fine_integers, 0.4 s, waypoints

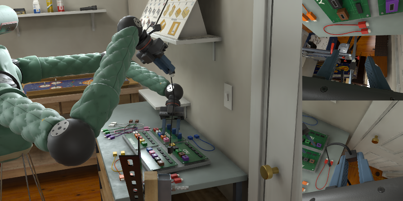R 698 -389 501, 66 -1 -75, 42 -82 38, 19. L 763 -202 173, -36 -61 -71, 87 -50 0, 51. Base. Camera 262 -1561 745, 28 92 -28, 95 -31 -5
69801,-38926,50115,26256,8128,9818,1886,76254,-20168,17302,22473,12964,-9330,5101,0,0,0

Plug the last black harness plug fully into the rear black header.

69798,-38944,50116,26263,8125,9826,19,73890,-32032,15940,25583,8577,-10359,5101,0,6,1
